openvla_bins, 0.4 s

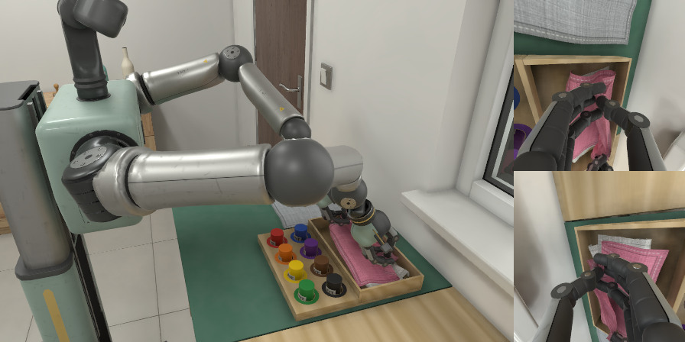R 319 205 979, 51 69 51, -82 57 4, 0, tips 0 -2 143, 23 1 144, 0 14 149, -23 -1 143. L 247 129 1137, 52 69 51, 81 -58 -5, 0, tips 0 4 142, 23 0 143, 0 -13 148, -23 0 143. Base. Camera 721, -2 -89 -46

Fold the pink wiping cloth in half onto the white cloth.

134 115 124 127 126 132 0 128 128 128 128 128 128 128 128 128 128 128 128 131 124 126 127 126 132 0 128 128 128 128 128 128 128 128 128 128 128 128 128 128 128
